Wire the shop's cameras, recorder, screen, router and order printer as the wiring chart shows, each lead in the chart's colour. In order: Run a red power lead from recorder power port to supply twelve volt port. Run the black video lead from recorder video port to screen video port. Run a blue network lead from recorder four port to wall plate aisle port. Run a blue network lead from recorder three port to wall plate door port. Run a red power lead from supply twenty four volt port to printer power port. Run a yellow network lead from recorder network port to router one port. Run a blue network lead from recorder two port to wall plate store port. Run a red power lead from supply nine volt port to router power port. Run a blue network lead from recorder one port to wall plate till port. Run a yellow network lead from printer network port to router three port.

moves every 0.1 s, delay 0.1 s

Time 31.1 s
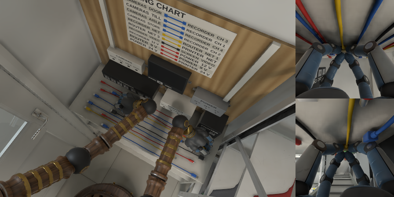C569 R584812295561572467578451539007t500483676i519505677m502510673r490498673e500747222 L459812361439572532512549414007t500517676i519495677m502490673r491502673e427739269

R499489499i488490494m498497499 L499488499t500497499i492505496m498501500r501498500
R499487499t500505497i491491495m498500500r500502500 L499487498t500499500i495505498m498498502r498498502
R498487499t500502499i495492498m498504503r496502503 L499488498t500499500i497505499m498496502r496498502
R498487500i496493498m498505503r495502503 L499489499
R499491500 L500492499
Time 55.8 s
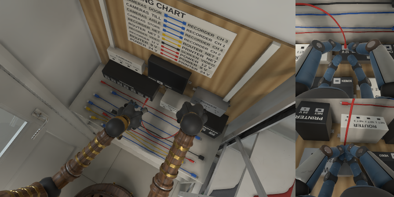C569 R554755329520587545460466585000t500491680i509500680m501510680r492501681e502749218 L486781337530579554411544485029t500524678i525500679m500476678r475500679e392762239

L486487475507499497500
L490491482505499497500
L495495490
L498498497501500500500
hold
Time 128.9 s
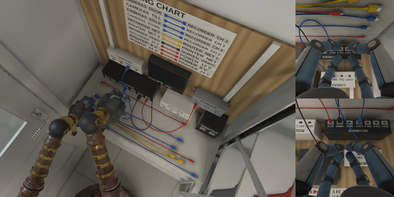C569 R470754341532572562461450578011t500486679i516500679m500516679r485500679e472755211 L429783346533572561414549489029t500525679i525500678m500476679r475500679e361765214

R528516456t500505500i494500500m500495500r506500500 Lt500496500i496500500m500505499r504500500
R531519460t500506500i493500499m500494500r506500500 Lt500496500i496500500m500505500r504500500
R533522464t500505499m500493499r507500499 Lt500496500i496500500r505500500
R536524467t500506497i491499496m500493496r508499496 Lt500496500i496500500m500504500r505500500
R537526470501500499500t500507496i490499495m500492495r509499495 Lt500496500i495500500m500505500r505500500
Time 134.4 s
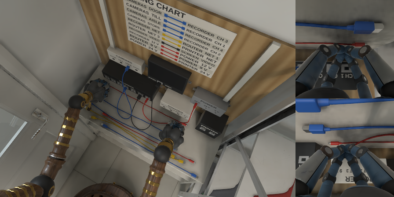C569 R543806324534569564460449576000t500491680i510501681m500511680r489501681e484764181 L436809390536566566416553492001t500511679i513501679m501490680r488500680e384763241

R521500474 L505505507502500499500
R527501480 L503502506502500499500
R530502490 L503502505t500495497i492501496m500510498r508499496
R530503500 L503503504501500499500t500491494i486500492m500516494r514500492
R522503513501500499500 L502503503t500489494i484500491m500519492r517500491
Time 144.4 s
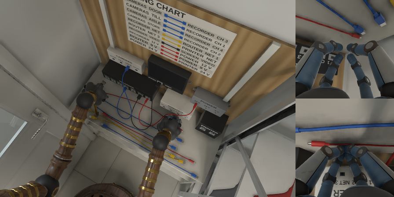C569 R539812336532573560462452579000t500492680i510502681m499511681r489501681e486761193 L429796376500582557442546433020t500521678i521501679m500481679r479501679e389762243

R495502488496500502500 L500493497499483498500e516495506
R494502489496500502500 L501494498499483498500r501499500
R495501489496500502500 L502496498500483498500
R497496493 L501497500500483498500
R499489497498500501500 L501498500500484498500
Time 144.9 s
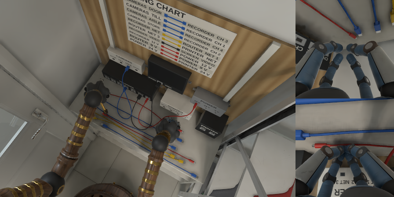C569 R537812330529578555464455582000t500492680i510501681m499511681r489501681e485762192 L429793376485583554469548418019t500520678i520500679m500481679r480500679e396760245

R499483499 L501499501500484498500
R499482497 L502500502500483498500
R499488496 L502501502501483498500
L503501502501483498500
L503502502501483498500
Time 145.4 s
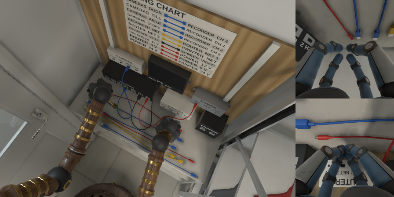C569 R536805329529579554464456582000t500491680i510501682m500511681r489501681e485762192 L430794377473584548499549413019t500520678i520500679m500481679r480500679e404757250

L503502503501484498500
L503502503501484498500
L503502503502483498500
L502502503502485498500
L502502502501487498500
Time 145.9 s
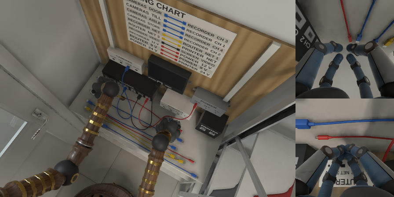C569 R536805329529579554464456583000t500491680i510501682m500511681r489501681e485762192 L431795379462584539528551419019t500520678i520500679m500481679r480500679e413752257

L501501501501489499500
R499499499 L501501501501491499500
L501500501501495499500
L500499499
L499498499500500500500
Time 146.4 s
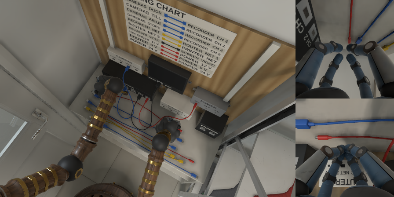C569 R536805329529579554464456583000t500491680i510501682m500511681r489501681e485762192 L432796380457584534542551425019t500520678i520500679m500481679r480500679e417748261

L499499499
hold
hold
hold
L499499499
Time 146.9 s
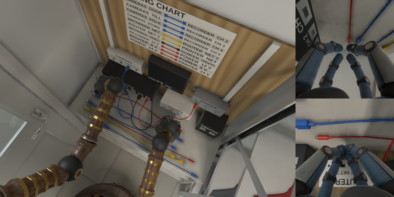C569 R536805329529579554464456583000t500491680i510501682m500511681r489501681e485762192 L431796380457584534542551425019t500520678i520500679m500481679r480500679e417748261

hold
hold
hold
hold
hold
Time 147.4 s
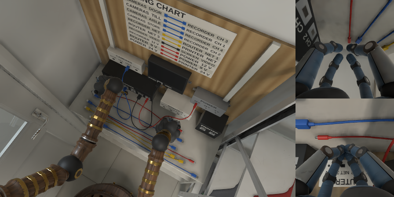C569 R536805329529579554464456583000t500491680i510501682m500511681r489501681e485762192 L431796380457584534542551425019t500520678i520500679m500481679r480500679e417748261

hold
hold
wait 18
R499497498500504500500t500511494i483499490m500484491r517499490
R498494496500508501500t500502496i493499494m500494494r507499494
R497492496500510502500t500492498i505499496m500505497r495499497
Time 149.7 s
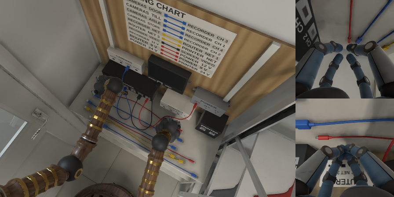C569 R536805329530579554466456583000t500491680i510501682m500511681r489501681e485762192 L431796380457584534542551425019t500520678i520500679m500481679r480500679e417748261

R497492495500512502500t500487501i509499498m500509499r491499498
R497491494501515502500t500492500
R497489493501517503500r495500501
R496489493500518503500e494497513
R497489494501518503500i501500500
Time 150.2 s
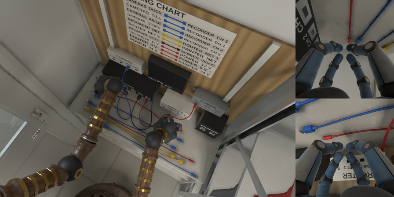C569 R535801326539580546491454588020t500480679i519500679m500519679r481500679e484761193 L431796380457584534542551425019t500520678i520500679m500481679r480500679e417748261

R496490495501517503500
R498491495501517503500
R498492496501517502500
R499492496501517502500
R499494498501517502500
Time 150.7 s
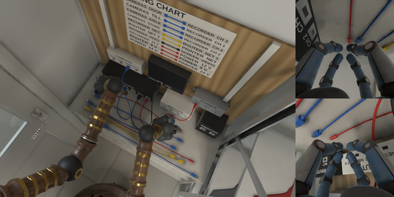C569 R534796323548581533523452585020t500481679i520500679m500520679r480500679e481760199 L431796380457584534542551425019t500520678i520500679m500481679r480500679e417748261

R500495499502518502500
R501497500502518502500
R501498501502517502500
R502499502502517502500
R502500503503517502500
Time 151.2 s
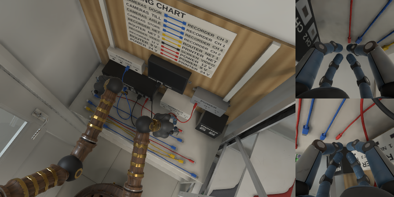C569 R535794322553582519551451570020t500481679i520500679m500520679r480500679e480757208 L431796380457584534542551425019t500520678i520500679m500481679r480500679e417748261

R503501503503517502500
R503502503503517501500
R504501504503517501500
R503502505502516501500
R503501504502515501500
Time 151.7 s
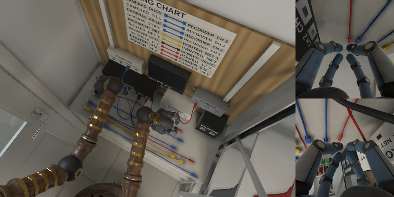C569 R537795324555583505573449547020t500481679i520500679m500520679r480500679e479751219 L431796380457584534542551425019t500520678i520500679m500481679r480500679e417748261

R503501503503513500500
R502500502503510500500
R501500501502508500500
hold
hold
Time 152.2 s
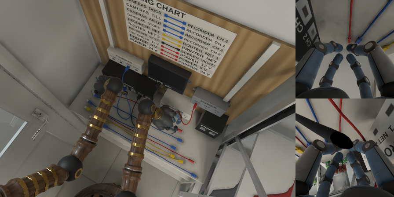C569 R538796326555584496581448526020t500481679i520500679m500520679r480500679e479747227 L431796380457584534542551425019t500520678i520500679m500481679r480500679e417748261

hold
hold
hold
R500499498
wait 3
R504505496500500501500 L494508501500499500500
R508512494 L488517502500498500500
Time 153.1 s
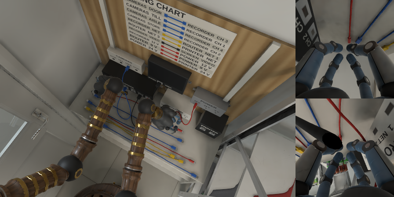C569 R538796326555584496581448526020t500481679i520500679m500520679r480500679e479746227 L431796380457584534542551425019t500520678i520500679m500481679r480500679e417748261

R511518493 L485524503500498500500
R512520493 L487525503501498499500
R510519494 L492522500
R505518496 L497515499500500500500
R502514498 L499507499500500500500
